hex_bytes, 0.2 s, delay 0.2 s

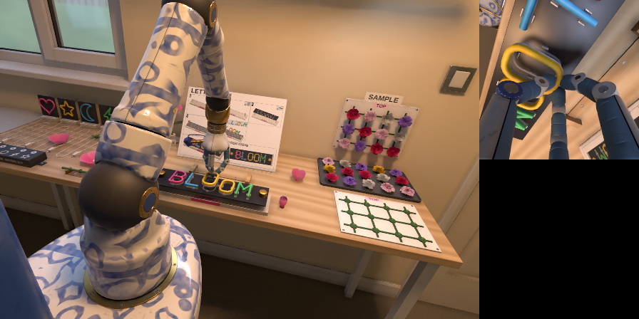R -49 475 768, -2 100 -2, 20 2 98, 6, tips 0 -13 147, 9 4 146, -9 4 146. Base. Camera 550, 4 48 88, 100 -8 0

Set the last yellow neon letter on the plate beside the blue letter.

7FF80084482D7D2801FFF800800800800800800800800800800800800
